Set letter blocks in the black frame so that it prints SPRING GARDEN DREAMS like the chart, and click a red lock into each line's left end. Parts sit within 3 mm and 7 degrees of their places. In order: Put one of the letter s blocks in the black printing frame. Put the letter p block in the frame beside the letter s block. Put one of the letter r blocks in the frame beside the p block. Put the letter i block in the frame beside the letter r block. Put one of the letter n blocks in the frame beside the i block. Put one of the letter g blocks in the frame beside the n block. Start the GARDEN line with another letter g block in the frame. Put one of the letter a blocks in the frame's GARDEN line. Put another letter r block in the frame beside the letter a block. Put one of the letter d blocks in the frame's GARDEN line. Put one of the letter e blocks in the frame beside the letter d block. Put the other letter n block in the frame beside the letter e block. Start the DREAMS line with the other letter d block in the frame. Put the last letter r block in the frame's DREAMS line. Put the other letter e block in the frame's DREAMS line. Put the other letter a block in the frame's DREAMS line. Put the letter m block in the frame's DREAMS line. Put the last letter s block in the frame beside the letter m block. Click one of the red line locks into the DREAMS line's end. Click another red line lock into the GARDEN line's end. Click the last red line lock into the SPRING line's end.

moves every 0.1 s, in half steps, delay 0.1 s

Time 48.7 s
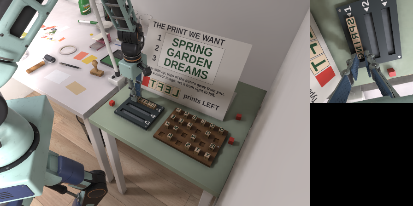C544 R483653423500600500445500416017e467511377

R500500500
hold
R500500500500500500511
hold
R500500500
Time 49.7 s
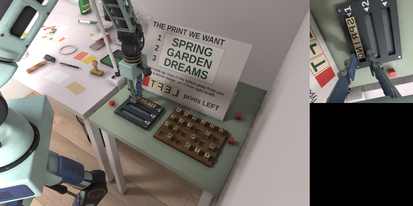C544 R483653423500600500445500416028e467511377

R506468497
R514472491
R528482481
R547494466
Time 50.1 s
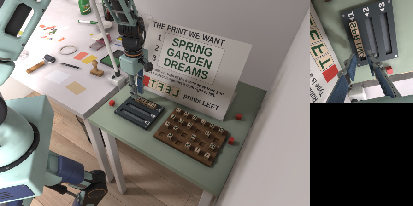C544 R485647422500600500446501416028e466507373

R568500452
R585502440
R595500434e538512457
R596500432
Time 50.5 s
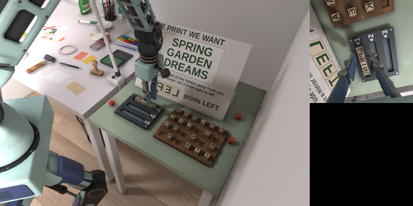C544 R501647411500600500445500416028e472508365

R592500435
R596500432
R596502432498500499500
R596502432
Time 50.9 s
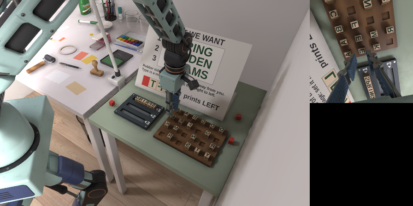C544 R522647397500600500445500416028e481511355

R595500434
R588500438500500500500
R578502446
R557502460
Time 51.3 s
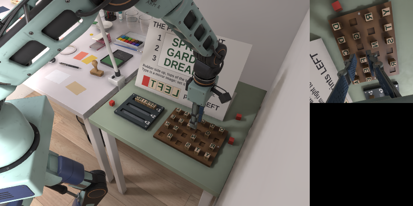C544 R542647383499600500445500416028e489518345

R538502475
R521504486
R509504496
hold
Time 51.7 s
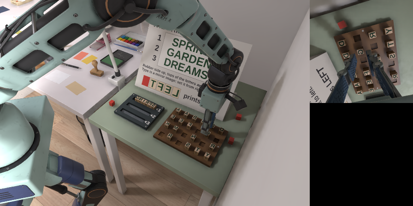C544 R549647378499600500445500416028e493522341

R500500500
hold
R500502500
R500512500
R500526500
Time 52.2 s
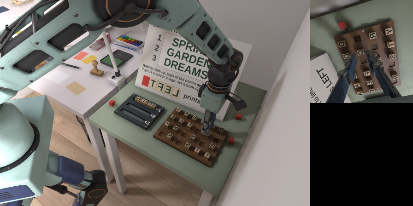C544 R550648378500600500445500416028e493522341

R500528500
R500520500
R500512500
hold
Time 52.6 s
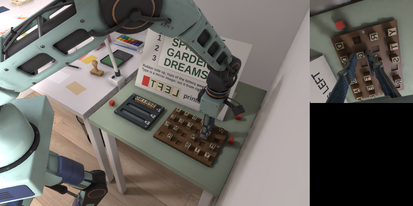C544 R550653378500600500445500416028e494525342

hold
R500500500500500500472
hold
hold
hold
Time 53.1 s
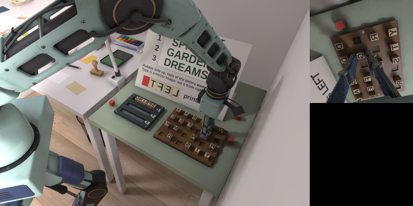C544 R550653378500600500445500416021e495526342

hold
hold
hold
hold
R500484500
